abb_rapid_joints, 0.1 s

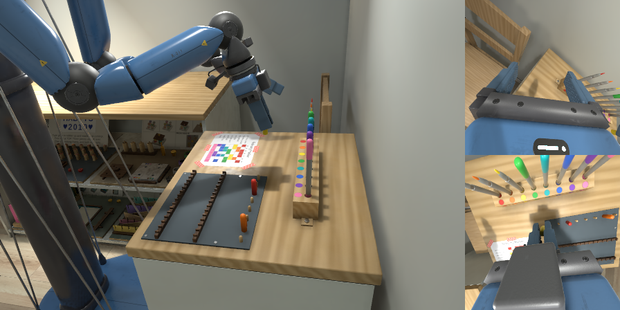R joints -33 22 86 -11 -91 31, 561 50 954, 34 0 -94, 0 -100 0, 11. L joints 11 -10 109 -2 -42 -157, 550 309 950, 82 18 -54, 38 -88 29, 94. Torso joints 757. Base. Camera 676 -674 1273, -24 85 -48, 97 22 -9
T_ROB_R: MoveAbsJ [-33.2,22.3,86.0,-10.8,-91.4,31.3], vmax, fine, tool0;
T_ROB_R: g_MoveTo 11.2;
T_ROB_L: MoveAbsJ [10.6,-10.1,109.2,-2.1,-42.0,-157.4], vmax, fine, tool0;
T_ROB_L: g_MoveTo 94.0;
Set_torso [757.0];
Set_base [0.0,0.0,0.0];

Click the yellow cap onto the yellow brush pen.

T_ROB_R: MoveAbsJ [-33.6,29.4,82.1,-11.0,-94.7,30.9], vmax, fine, tool0;
T_ROB_R: g_MoveTo 0.2;
Set_base [0.2,0.0,0.0];
